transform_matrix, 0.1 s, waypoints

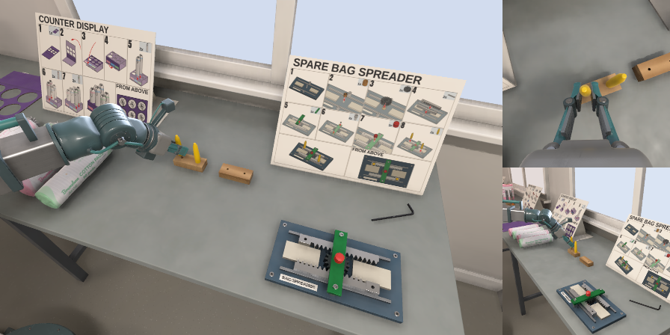R 656 -377 58, 59 -21 -78, -33 -94 0, 14. Base. Camera 178 -721 617, 64 18 -75, 29 -96 2
matrix: 0.734 -0.329 0.594 0.656 -0.255 -0.944 -0.207 -0.377 0.629 0.001 -0.777 0.058; gripper: 0.014
base: 0.000 0.000 0.000

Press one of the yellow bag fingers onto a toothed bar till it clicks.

matrix: 0.738 -0.322 0.594 0.647 -0.250 -0.947 -0.204 -0.401 0.627 0.002 -0.779 0.130; gripper: 0.007
